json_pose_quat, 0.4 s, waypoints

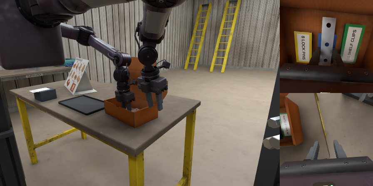R 390 -291 942, 21 0 -98, 1 -100 0, 40. L 438 -41 826, 11 0 -99, 1 -100 0, 32. Base. Camera -81 -719 1181, 65 71 -28, 74 -68 -2
{"right": {"position": [0.390, -0.291, 0.942], "rotation": [0.001, -0.995, -0.005, -0.105], "gripper": 0.040}, "left": {"position": [0.438, -0.041, 0.826], "rotation": [0.002, 0.999, 0.004, 0.053], "gripper": 0.032}, "base": [0.000, 0.000, 0.000]}

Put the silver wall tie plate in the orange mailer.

{"right": {"position": [0.412, -0.265, 0.994], "rotation": [0.002, -0.996, -0.006, -0.084], "gripper": 0.000}, "left": {"gripper": 0.047}}
